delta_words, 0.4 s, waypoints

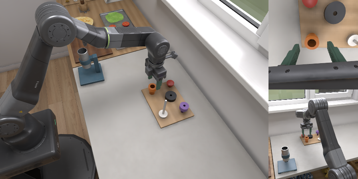R 85 691 573, 1 100 0, 45 0 -89, 66. Base. Camera 792, -1 79 61, 100 2 0

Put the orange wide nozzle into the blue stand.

R left 6 down 38 away 3 B500500500
